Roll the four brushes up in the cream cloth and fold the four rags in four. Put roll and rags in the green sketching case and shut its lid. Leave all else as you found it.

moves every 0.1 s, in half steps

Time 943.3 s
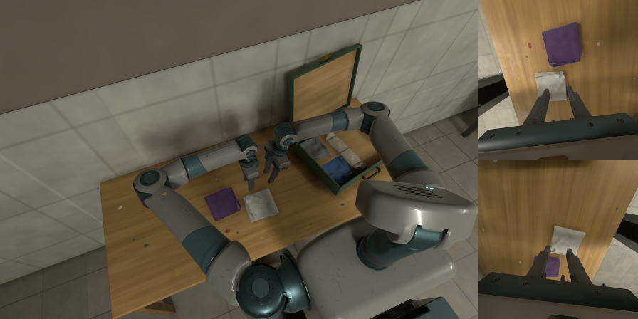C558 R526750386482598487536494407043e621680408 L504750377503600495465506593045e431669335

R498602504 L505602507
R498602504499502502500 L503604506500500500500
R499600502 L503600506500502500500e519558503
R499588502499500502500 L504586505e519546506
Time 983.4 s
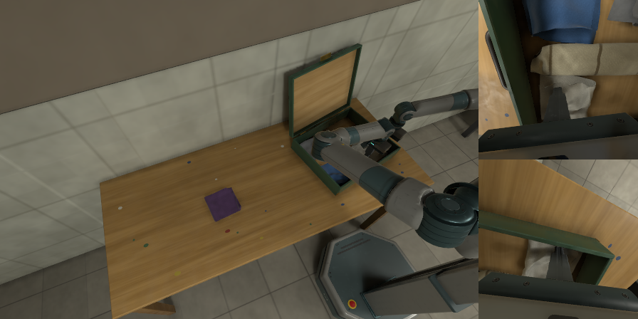C558 R677785444489599492560500420000e766693441 L662784433513598511439499579000e579698390

hold
R499494497 L500496496
R498488499 L500490496501500498500
R500478500 L499480497502500496500
R498470499 L498472499503500495500
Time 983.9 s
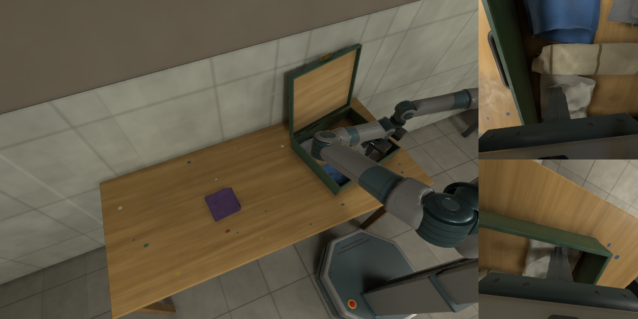C558 R677783444489599492560500420000e766692441 L662783433514598512439500579000e578698389

R498462499 L498462499503502495500
R498458499500500500509 L497456501502502496509
R496446503500502500500 L495444504
R495434504500504500508 L494434506501504498508
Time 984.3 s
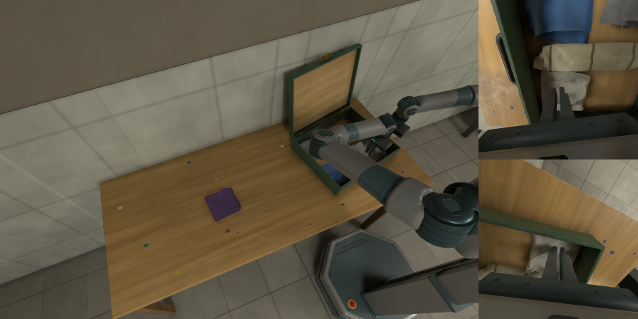C558 R677776445488599492560500420017e767689442 L662775434516598513440500580016e576694389

R494424506500504500500 L493424508
R494420506500506500507 L493420508500506500507e489448512
R494418506 L493418508500506500500e491444513
R494418506498506499509 L491418509500506500509
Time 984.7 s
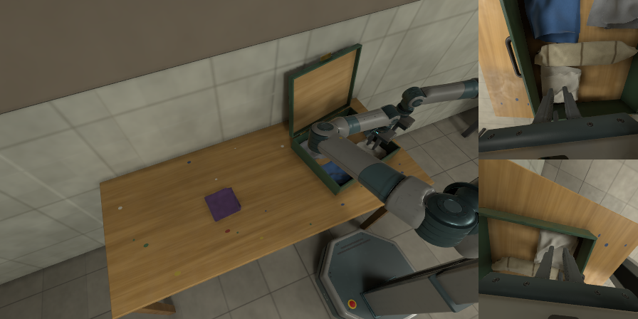C558 R676763446488599492558501418032e768683444 L661763436517598512443500582032e574686391

R490416506498506499500 L488416509498506499500
R486414504496506498508e483454514 L484414509498506499508
R482412504497506496500e478450515 L481412510496508498500
R481410506497506496505 L479412509496508498505
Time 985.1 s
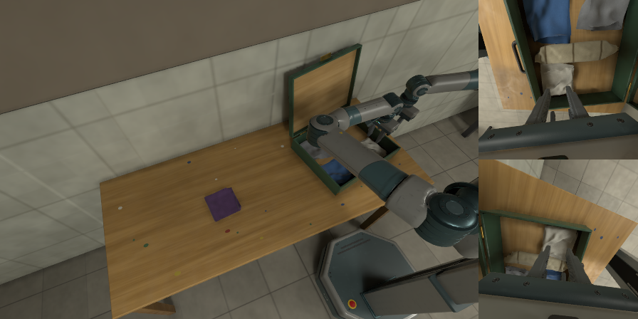C558 R674749448489599491554499416046e766675445 L658749438518598511446501584045e571677392

R482420504497506496500 L481422506496508498500
R486436501496506498500 L484436505496506498500
R491460500 L490460501
hold
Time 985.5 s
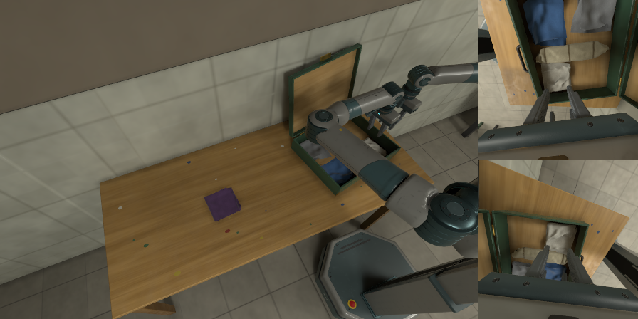C558 R672739448490599490552497415045e764669447 L656739439519598508448503586045e569671392

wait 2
R499498497
L499498497
B500501500
B500505500
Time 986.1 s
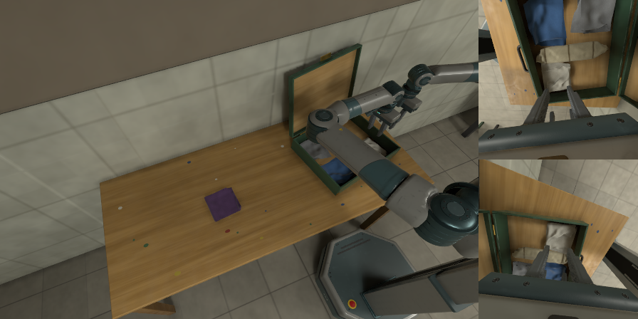C558 R672739448490599490552497414045e763669447 L656739439519598508449503586045e569670392

B500511500
B500517500
B500523500
B501529500
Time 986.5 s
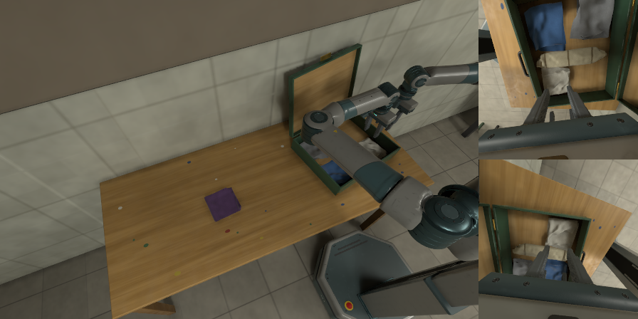C558 R666739446489599490552497414045e757669445 L650739436519598508449503586045e562670389

B501535500
B500539500
B500544500
B501549501
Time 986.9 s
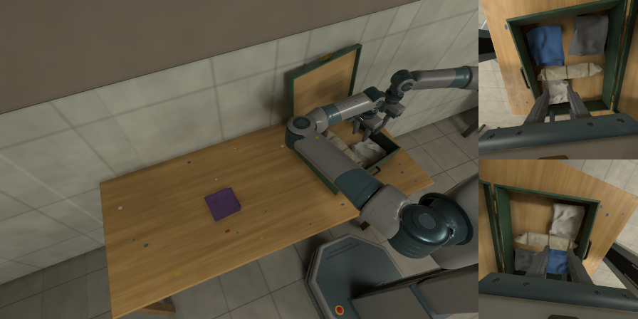C558 R650739440490599490552497415045e741669439 L634739431519598508448503586045e546671383

B501553501
B501557501
B501561500
B501564500
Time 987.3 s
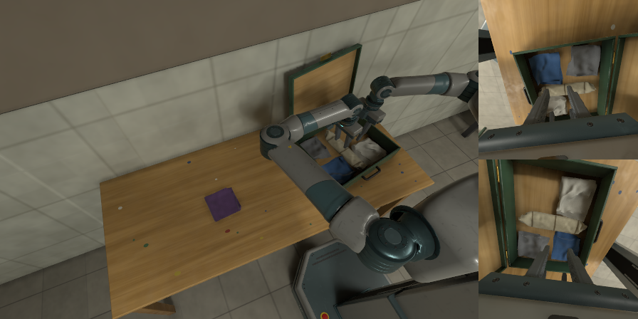C558 R626739432490599490552497415045e718669431 L610739422519598508448503586045e523671375

B500566501
B500569501
B501571500
B501572500
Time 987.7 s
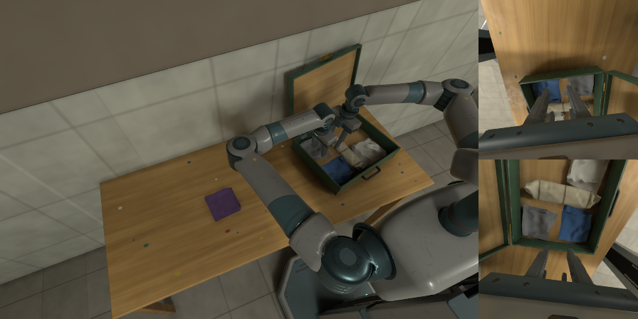C558 R598739421490599490552497415045e689669420 L582739412519598508448503586045e495671364

B501573501
B501574501
B501574500
B501573500
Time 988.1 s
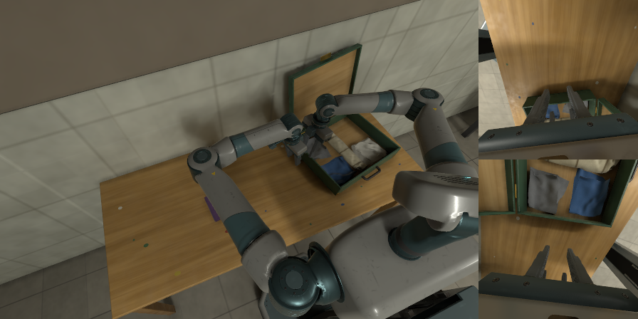C558 R567739410490599490552497415045e659669409 L551739401519598508448503585045e465671353

B501572501
B501571501
B501569500
B501567500
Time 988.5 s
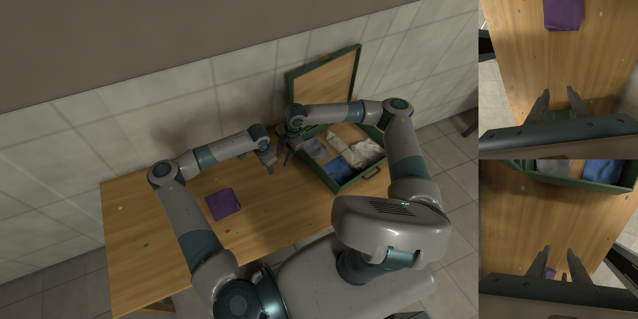C558 R538739400490599490552497415045e630669399 L522739390519598508448503585045e435671342

B500564501
B500560501
B501557500
B501553500
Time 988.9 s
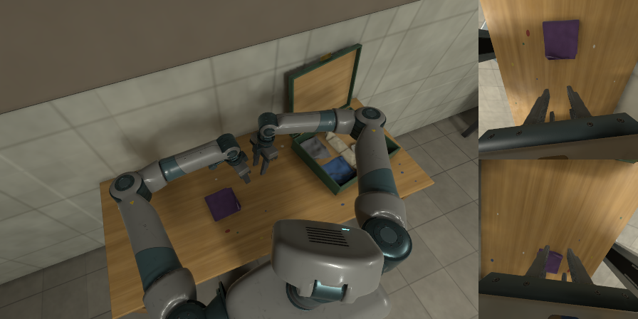C558 R513739390490599490552497415045e604669390 L497738380519598508448503585045e410671333

B500549500
B500544501
B501539501
B501534500
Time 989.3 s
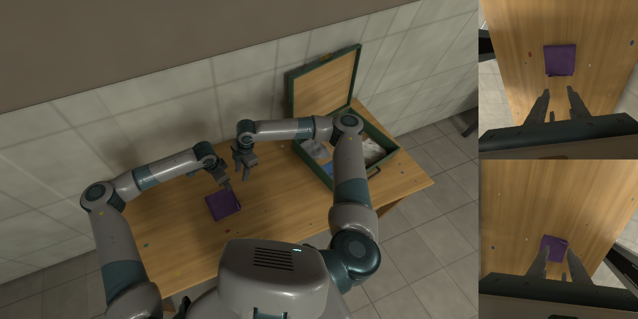C558 R494739383490599490553497415045e586669383 L478739373519598508448503585045e392671326

B500528500
B500523500
B500517500
B500511500
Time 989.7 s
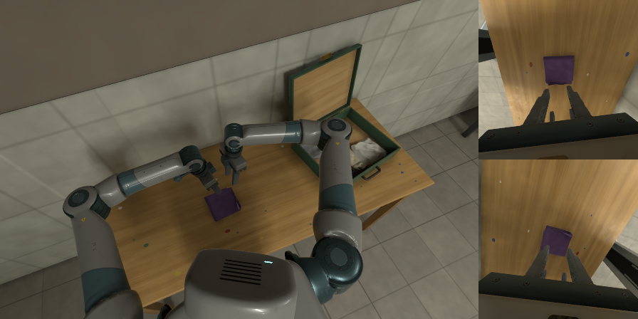C558 R484739380490599490552497415045e576669379 L468739370520598508448503585045e382671322

B500505500
hold
hold
hold
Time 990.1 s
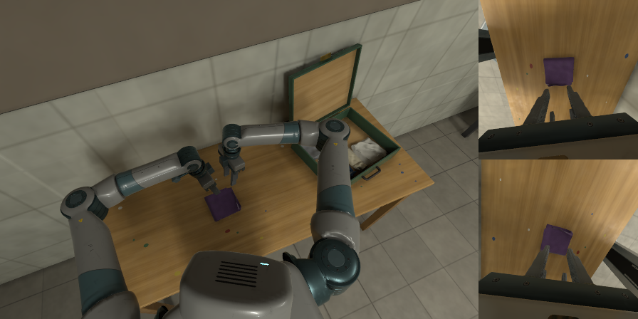C558 R483739379490599490553497415045e575669379 L467739370519598508448503585045e381671322

hold
hold
R493516501501502498500 L492518502500502500500
R489538508500506496500 L485538510498506499500
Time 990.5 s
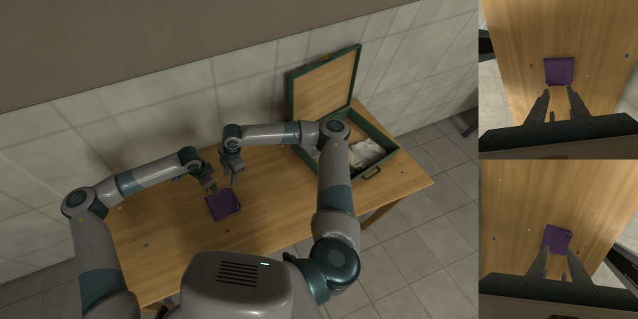C558 R483739379490599490552497415045e575669379 L467739370519598508448503585045e381671322

R482566515502508492500 L474566518499510497500
R475584521503510490500 L466584525499512497500
R471596523504512489500 L462596527499512497500
R471600523502514488503 L461600529499514497500
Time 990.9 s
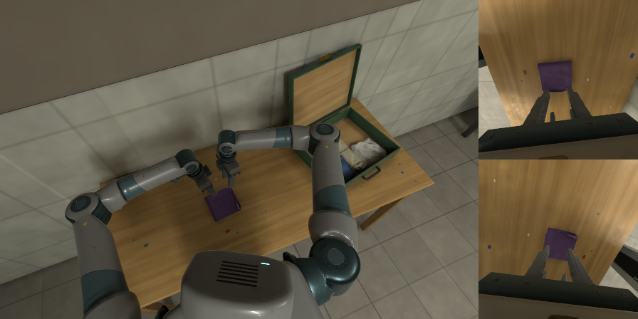C558 R480752383494599491547495412045e567676379 L463752374521598506453505588045e380679320

R473600524503514490500 L461602529499514497500
R474596522503514490500e436546497 L464600528499514497500e511552492
R476586519503512490500 L468588526501512498500
R480568516504510493500 L473570520501508498500
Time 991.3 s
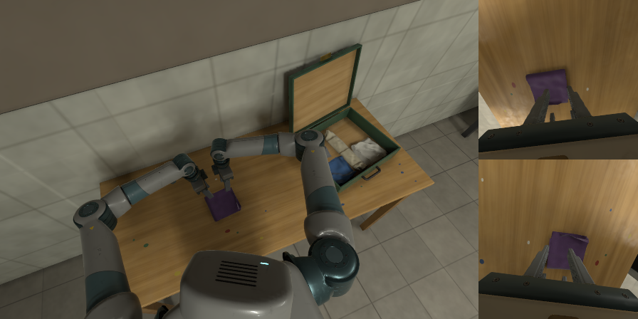C558 R475769387500600492540493409048e557683379 L457768379523597502461507592045e381688318

R488544509503506495500 L483544511
L491520504500502500500
hold
hold
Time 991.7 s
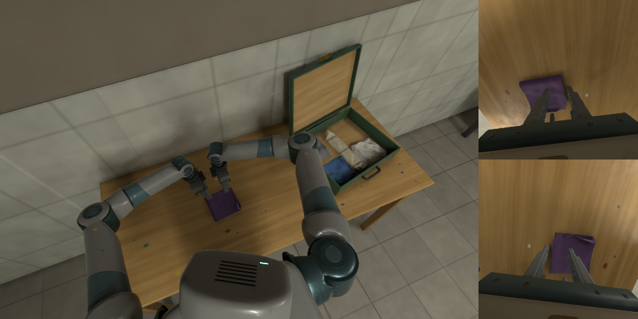C558 R474774388502600493537493408048e554686379 L454774380524597502463507593045e382691318

hold
R499502497 L499510497
R497504496500498500500 L498522495501498498500
R496506495498498499500 L499536493499498497500
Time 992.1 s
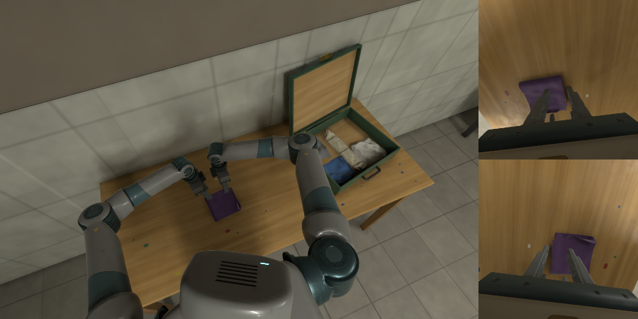C558 R474775388502600493538493408048e554686378 L454776380524597502463507593045e382692317

R494508494498496499500 L499544493499498497497
L498546495499498497500
R497504494498498499500 L498544495
R499502497 L499534497
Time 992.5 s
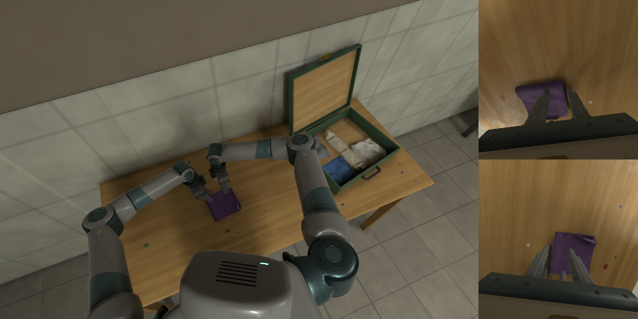C558 R473776388503600492539492408048e552687378 L454783380525597501462509592042e383696316

R499500497 L500528496501498498497
L500520496
L501512494498500499496
L501506494
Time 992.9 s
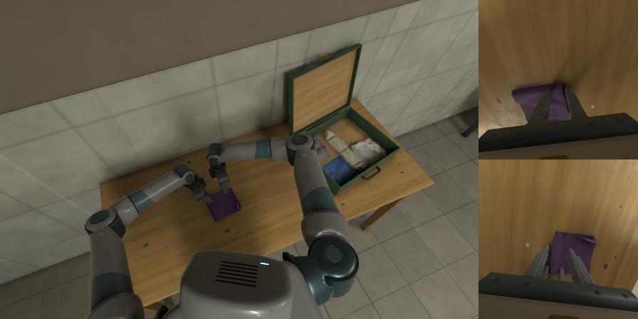C558 R473776388503600492539491408048e552687378 L454787379526597501461509592036e384699315

L502506492498500499494
L502504492498500499500
L502504492498500499492
L503504490
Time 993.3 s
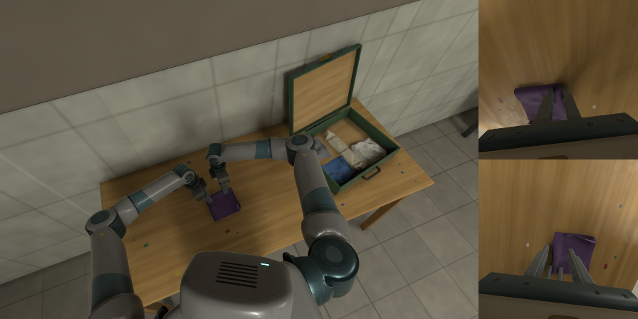C558 R473776388503600492539491408048e552688378 L455787378527596500462511592022e384699315

L504504489496502500492
L503504486
L503506486494502499493
L505506487
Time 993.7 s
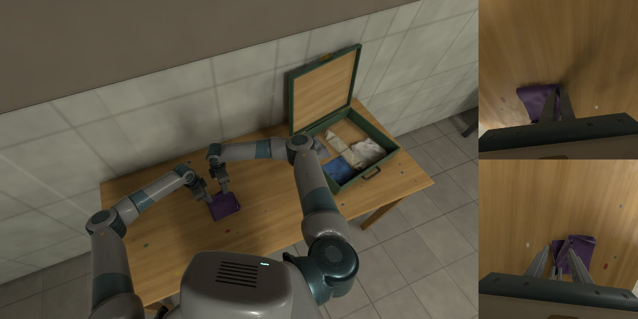C558 R473776388503600492539491408048e552688378 L455787377527596498462513592009e385699315

L505504487495500497497
L505504487
L504504489496500498497
hold
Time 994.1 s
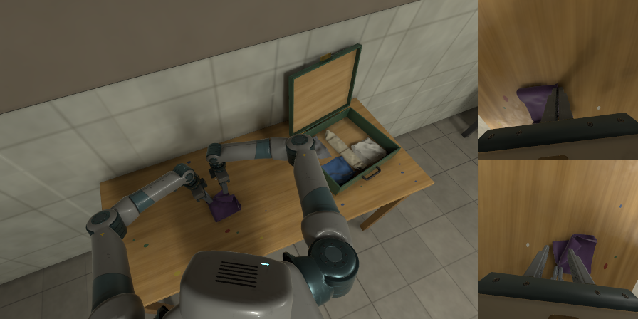C558 R473776388503600492539491408048e552687378 L456787376528596496462515591004e385700315

L502504492
L502502492
hold
L501500494
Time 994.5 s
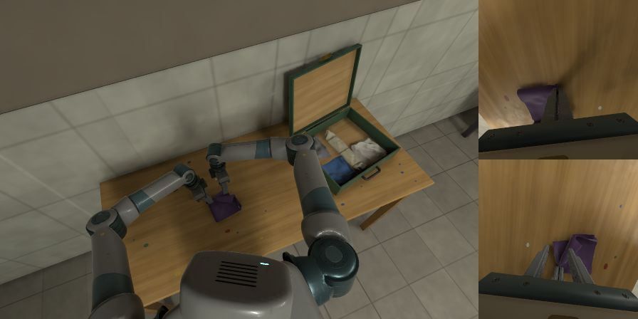C558 R473776388503600492539491408048e552687378 L456787376528596495463516591004e385700315

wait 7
R501500498 L500494496
R500504496 L500490496504500500500e495490502
R500508496 L501482494509498500500
R500510496 L501474494511498501500
